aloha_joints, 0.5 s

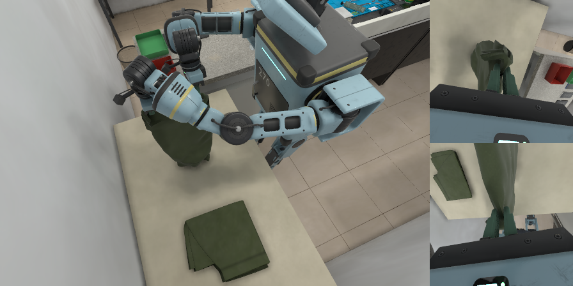R joints 96 26 -66 108 -81 98 -96, 377 -41 392, 0 26 -96, 0 -96 -26, 11. L joints 97 -7 -54 49 66 -105 -131, 555 -44 398, 10 -18 -98, -3 -98 18, 7. Torso joints 520. Base. Camera 498 509 1041, -15 -46 -88, -93 36 -3
[1.686, -0.116, -0.935, 0.848, 1.159, -1.829, -2.293, 0.07, 1.684, 0.445, -1.154, 1.877, -1.418, 1.703, -1.677, 0.10, 0.520, 0.000, 0.000, 0.000]

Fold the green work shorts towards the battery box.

[1.687, -0.115, -0.934, 0.848, 1.159, -1.828, -2.292, 0.05, 1.685, 0.445, -1.153, 1.877, -1.416, 1.704, -1.676, 0.05, 0.520, 0.000, -0.017, 0.000]
